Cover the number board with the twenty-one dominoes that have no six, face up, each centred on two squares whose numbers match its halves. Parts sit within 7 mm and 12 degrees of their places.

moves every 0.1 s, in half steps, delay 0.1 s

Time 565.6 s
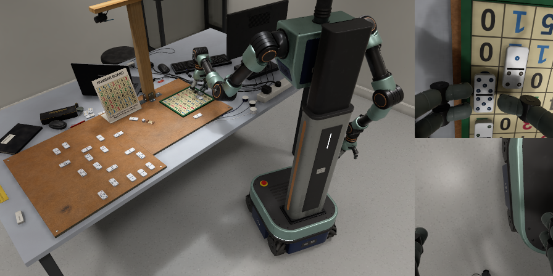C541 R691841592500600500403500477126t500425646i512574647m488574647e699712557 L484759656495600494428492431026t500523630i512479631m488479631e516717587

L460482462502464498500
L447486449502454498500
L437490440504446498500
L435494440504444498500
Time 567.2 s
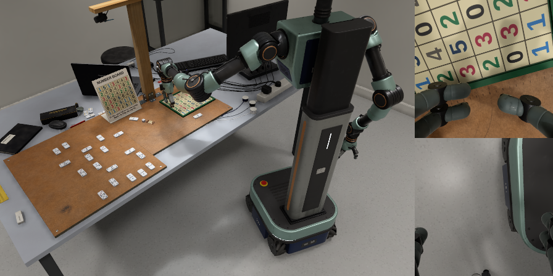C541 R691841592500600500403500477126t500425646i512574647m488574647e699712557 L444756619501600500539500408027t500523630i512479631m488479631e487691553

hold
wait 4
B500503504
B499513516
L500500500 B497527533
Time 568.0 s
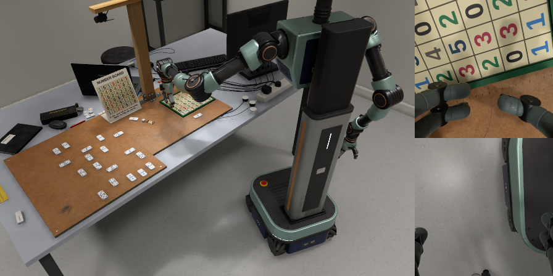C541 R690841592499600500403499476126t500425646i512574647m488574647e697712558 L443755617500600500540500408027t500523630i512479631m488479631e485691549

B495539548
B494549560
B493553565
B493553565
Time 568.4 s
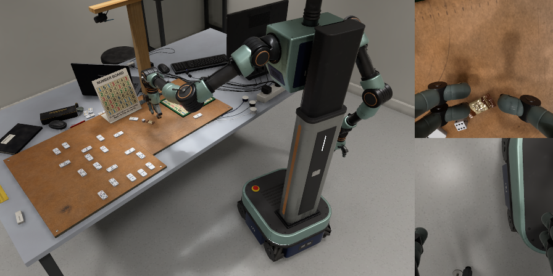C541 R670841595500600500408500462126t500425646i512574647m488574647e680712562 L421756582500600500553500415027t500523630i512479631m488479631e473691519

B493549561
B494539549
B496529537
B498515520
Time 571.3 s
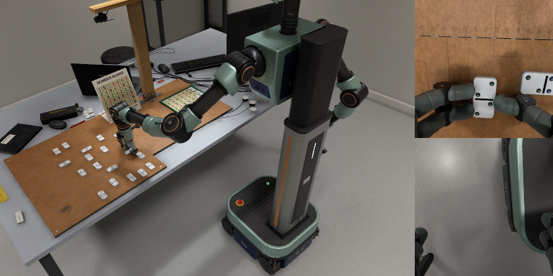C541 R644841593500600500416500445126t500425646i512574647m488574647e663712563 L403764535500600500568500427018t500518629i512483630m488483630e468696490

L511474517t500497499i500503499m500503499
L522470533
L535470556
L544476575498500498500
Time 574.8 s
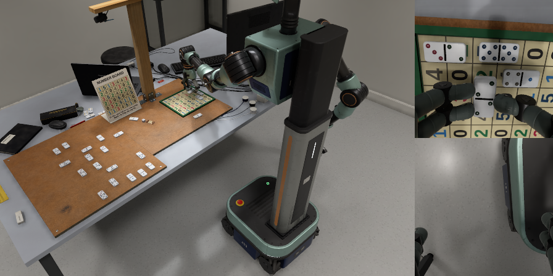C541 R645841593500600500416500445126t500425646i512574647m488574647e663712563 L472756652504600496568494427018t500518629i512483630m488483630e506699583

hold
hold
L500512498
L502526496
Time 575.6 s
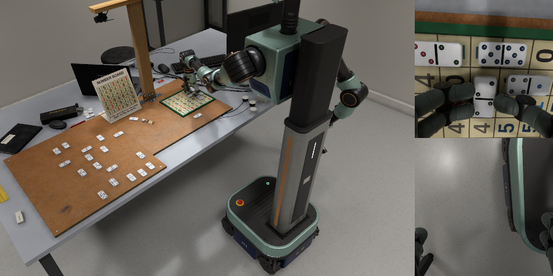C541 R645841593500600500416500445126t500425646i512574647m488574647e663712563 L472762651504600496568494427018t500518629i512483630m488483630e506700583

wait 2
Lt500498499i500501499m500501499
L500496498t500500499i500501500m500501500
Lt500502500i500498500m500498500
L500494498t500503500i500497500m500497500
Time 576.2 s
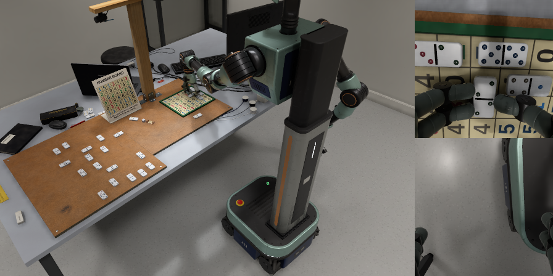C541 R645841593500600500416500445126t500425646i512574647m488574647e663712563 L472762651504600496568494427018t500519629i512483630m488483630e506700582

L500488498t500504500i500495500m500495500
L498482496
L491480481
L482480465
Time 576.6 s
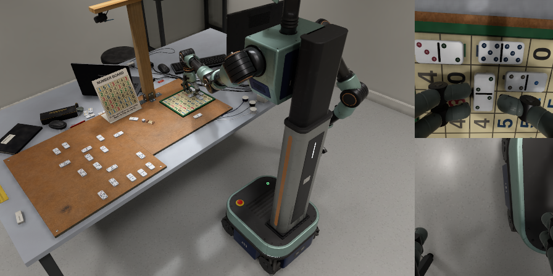C541 R645841593500600500416500445126t500425646i512574647m488574647e663712563 L472759650504600496568494427027t500522629i512479631m488479630e506701582

L469484444
L458486427
L451490415500500502500
L447494409
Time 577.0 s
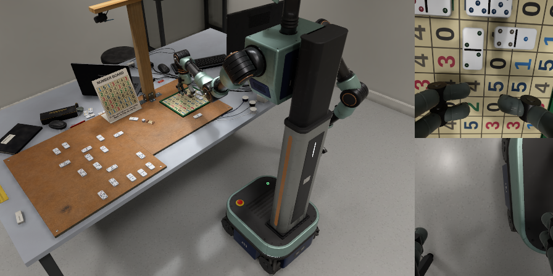C541 R645841593500600500416500445126t500425646i512574647m488574647e663712563 L463756636503600497568495427027t500523629i512478631m488478631e504710572

L445498407
L447498407500500500500
L445498407
L445498407
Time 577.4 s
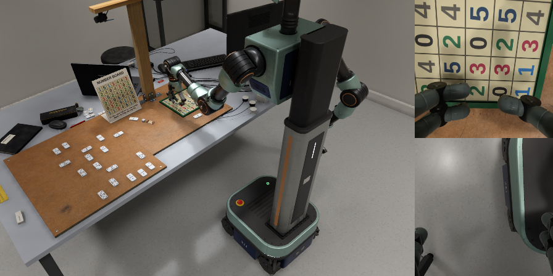C541 R645841593500600500416500445126t500425646i512574647m488574647e663712563 L451756616503600497568496427027t500523629i512478631m488478631e497718557

L447498407500500500500
L446500405
L447498409
L447498407500500502500
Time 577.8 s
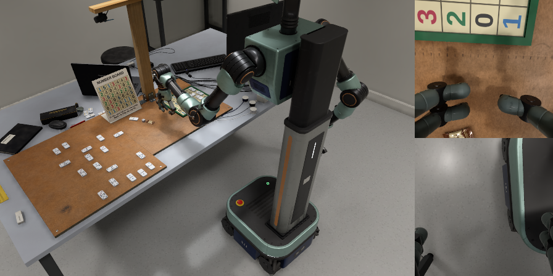C541 R644841593500600500416500445126t500425646i512574647m488574647e663712563 L439756595503600497568496427027t500523629i512478631m488478631e487720539

L447498409
L445498407
L447498409502500500500
L447498407
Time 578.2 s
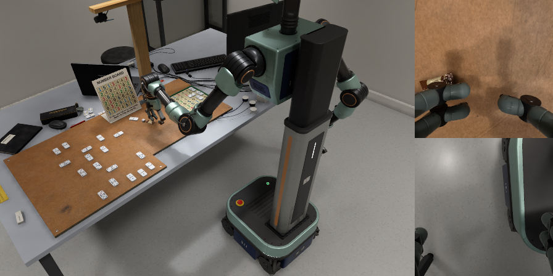C541 R644841593500600500416500445126t500425646i512574647m488574647e663712563 L428756575502600498568497427027t500523629i512478631m488478631e477715518

L447498407
L447498409
L447498411
L447498409502500502500
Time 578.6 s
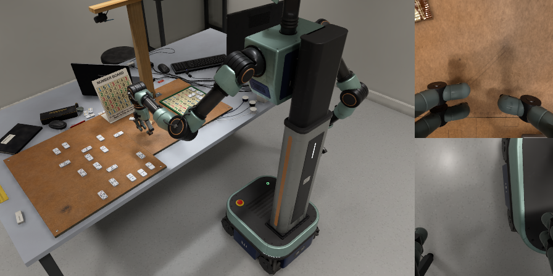C541 R644841593500600500416500445126t500425646i512574647m488574647e663712563 L416756555502600498568497427027t500523629i512478631m488478631e470705500

L447498409
L446498405
L447498409
L447498409
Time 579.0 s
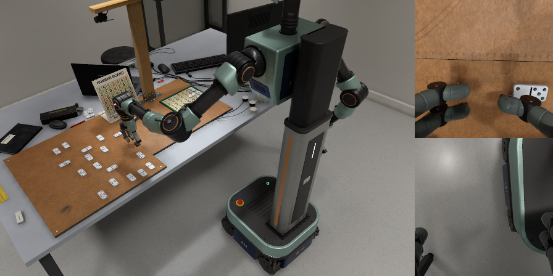C541 R644841593500600500416500445126t500425646i512574647m488574647e663712563 L404756535501600499568499427027t500523629i512478631m488478631e466692488

L447496409500500502500
L447498409
L449498413
L454496423502500502500
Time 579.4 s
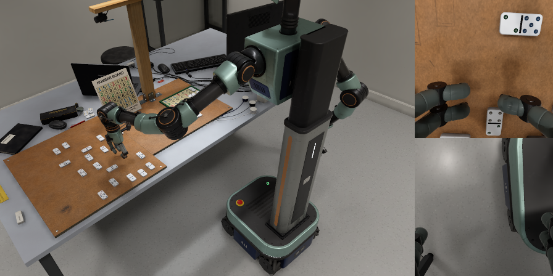C541 R644841593500600500416500445126t500425646i512574647m488574647e663712563 L392756516501600500568499427027t500523629i512478631m488478631e464685484

L467496442
L480498461
L491498483
L498498494
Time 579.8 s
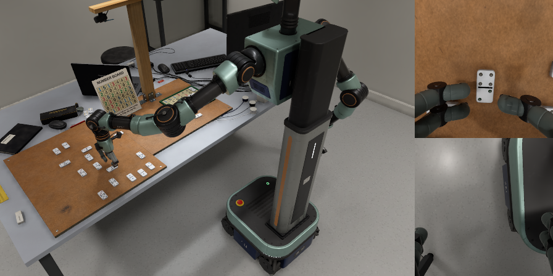C541 R644841593500600500416500445126t500425646i512574647m488574647e663712563 L387756507500600501568500427027t500523629i512478631m488478631e462684485

L502498500
hold
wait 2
L502496502
L504496504
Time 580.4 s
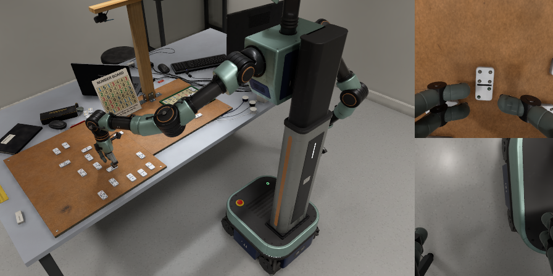C541 R644841593500600500416500445126t500425646i512574647m488574647e663712563 L387756506500600500568500427027t500523629i512478631m488478631e463684485

hold
hold
hold
L502518500
L502536500
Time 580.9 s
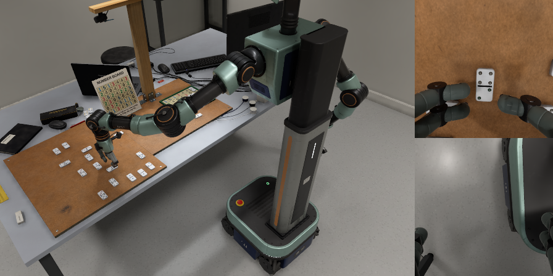C541 R644841593500600500416500445126t500425646i512574647m488574647e663712563 L387756507500600500568500427027t500523629i512478631m488478631e463685486

L502538502
L500526500
L500512500
hold
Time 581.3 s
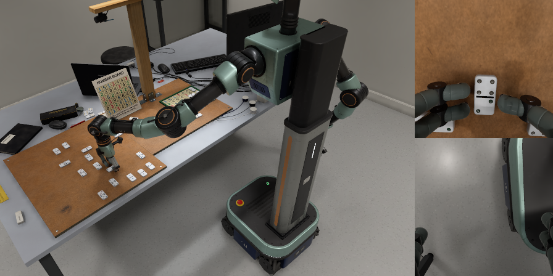C541 R644841593500600500416500445126t500425646i512574647m488574647e663712563 L387764507500600500568500427027t500523629i512478631m488478631e463688489

hold
Lt500495500i500504500m500504500
Lt500494500i500505500m500505500
Li500505500m500505500
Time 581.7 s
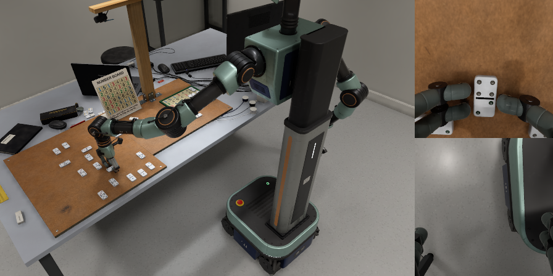C541 R644841593500600500416500445126t500425646i512574647m488574647e663712563 L387764507500600500568500427021t500519629i512481631m488481631e463688489

Lt500497500i500505500m500505500
Lt500502500i500501500m500501500
Lt500500499i500501499m500501499
Lt500498498i500501498m500501498
L502490502t500497499i500503499m500503499
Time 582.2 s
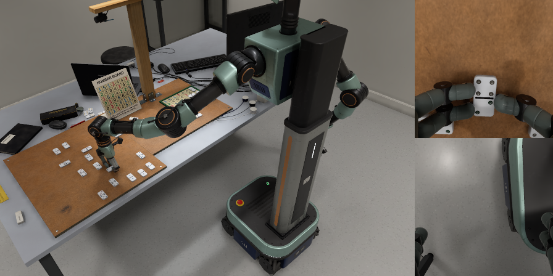C541 R644841593500600500416500445126t500425646i512574647m488574647e663712563 L387764507500600500568500427018t500519629i512484630m488484630e463688489

L504482504
L511472517
L520470531
L531470552t500496498
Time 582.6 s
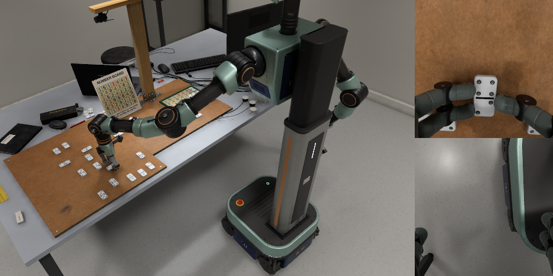C541 R644841593500600500416500445126t500425646i512574647m488574647e663712563 L388760509500600500568500427018t500519630i512484631m488484631e464686486

L540476570
L547484583
L551492591
L553496591
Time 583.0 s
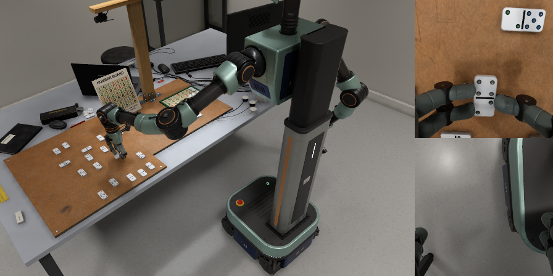C541 R644841593500600500416500445126t500425646i512574647m488574647e663712563 L397756525500600500568500427018t500519630i512484631m488484631e465688485

L553496593
L551496593
L551498591
L551498591
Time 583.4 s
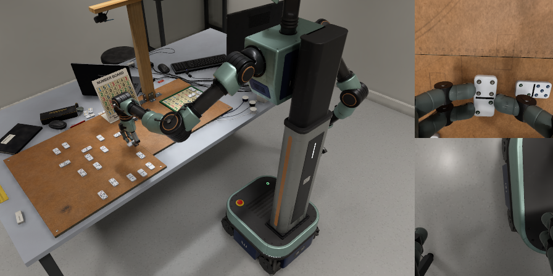C541 R644841593500600500416500445126t500425646i512574647m488574647e663712563 L408756545500600500568500427018t500519630i512484631m488484631e468699493

L551498591
L553498593
L553498593
L553498591
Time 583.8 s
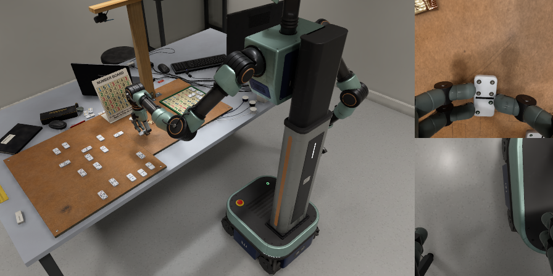C541 R644841593500600500416500445126t500425646i512574647m488574647e663712563 L419756565500600500568500427018t500519630i512484631m488484631e473711510

L551498589
L551498591
L553498591
L551498589
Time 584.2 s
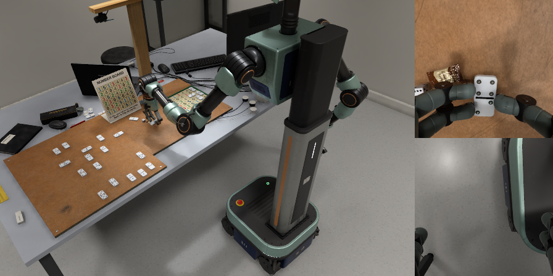C541 R644841593500600500416500445126t500425646i512574647m488574647e663712563 L430756585500600500568500427018t500519630i512484631m488484631e481718529

L553498591
L551498589
L551500589
L551498591
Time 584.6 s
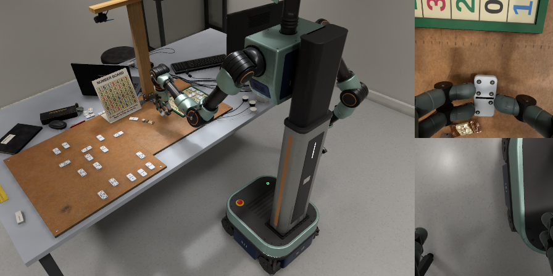C541 R644841593500600500416500445126t500425646i512574647m488574647e663712563 L441756605500600500568500427018t500519630i512484631m488484631e491719549

L549498589
L551498589
L551498589
L549498583
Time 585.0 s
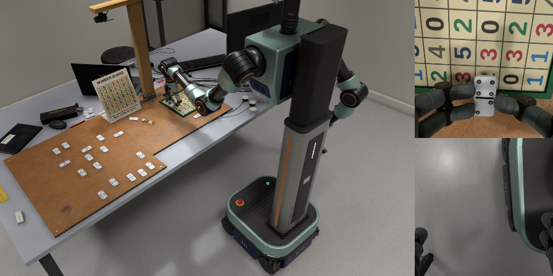C541 R645841593500600500416500445126t500425646i512574647m488574647e663712563 L452756625500600500568500427018t500519630i512484631m488484631e499714565

L544498577
L533498556
L522496535
L511498517
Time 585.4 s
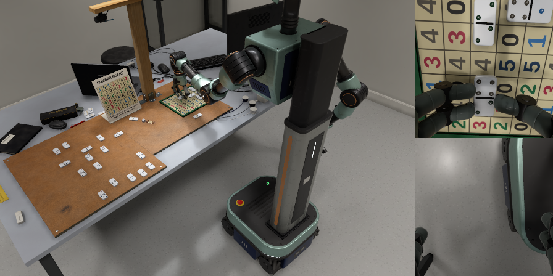C541 R645841593500600500416500445126t500425646i512574647m488574647e663712563 L460756639500600500568500427018t500519630i512484631m488484631e503708574

hold
hold
hold
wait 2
L498498496
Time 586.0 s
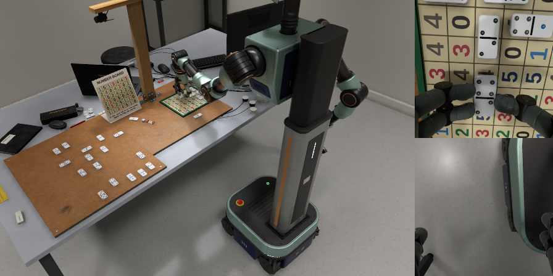C541 R645841593500600500416500445126t500425646i512574647m488574647e663712563 L461756641500600500568500427018t500519630i512484631m488484631e503708574

hold
L500498496
hold
hold
L500512498
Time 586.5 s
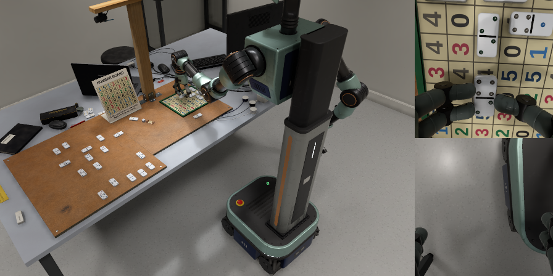C541 R645841593500600500416500445126t500425646i512574647m488574647e663712563 L461756640500600500568500427018t500519630i512484631m488484631e503708574

L500526498
L500528498
L502522498
L502512498
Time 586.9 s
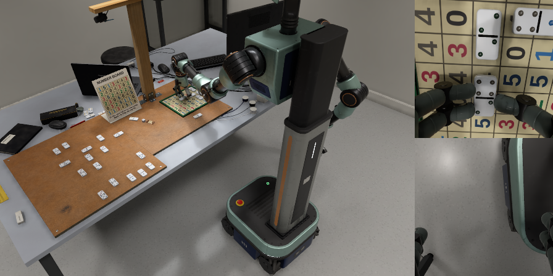C541 R645841593500600500416500445126t500425646i512574647m488574647e663712563 L460761641500600500568500427018t500519630i512484631m488484631e503709574

L500504498
hold
hold
L500498498t500498499i500502499m500502499
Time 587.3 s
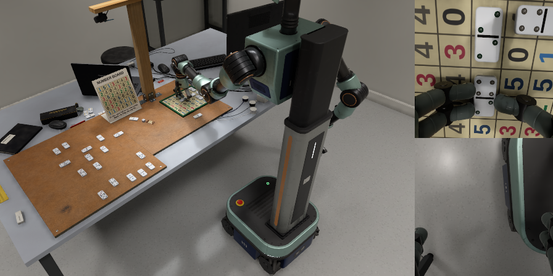C541 R645841593500600500416500445126t500425646i512574647m488574647e663712563 L461762640500600500568500427018t500519630i512484631m488484631e503709573

Lt500500501i500501500m500501500
L500496498t500502500i500498500m500498500
L500494498t500503500i500497500m500497500
L500488498t500504500i500494500m500494500
L500482498500498500500i500496500m500496500
L497480490500488500500
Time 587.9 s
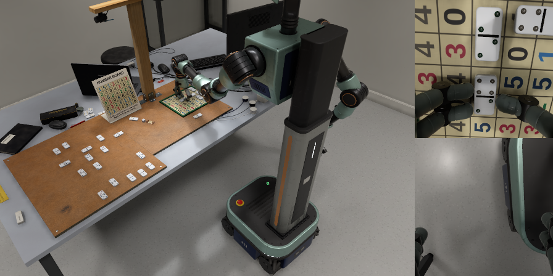C541 R645841593500600500416500445126t500425646i512574647m488574647e663712563 L461761640500600500568500427025t500522630i512480631m488480631e503709574

L491478477500476500500
L482482463500462500500
L477486453500448500500
L475490444500440500500
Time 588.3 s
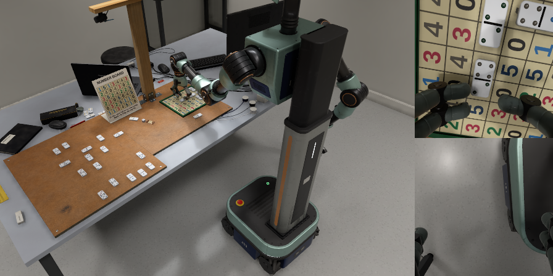C541 R645841593500600500416500445126t500425646i512574647m488574647e663712563 L458757635500600500583500444027t500523630i512479631m488479631e502712569

L471494440500434500500
L471496440500432498500
L472498438500432498500
L473500442500438500500
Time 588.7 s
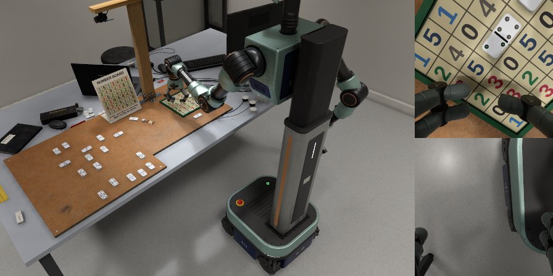C541 R645841593500600500416500445126t500425646i512574647m488574647e663712563 L452756622500600500600500490027t500523630i512479631m488479631e498717560

L477498451498444500500
L482498461498456500500
L490498473500472500500
L495498486500484500500
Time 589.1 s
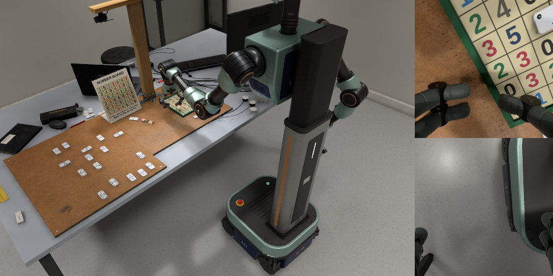C541 R645841593500600500416500445126t500425646i512574647m488574647e663712563 L447756613500600500596500527027t500523630i512479631m488479631e495719553

hold
hold
hold
hold
hold
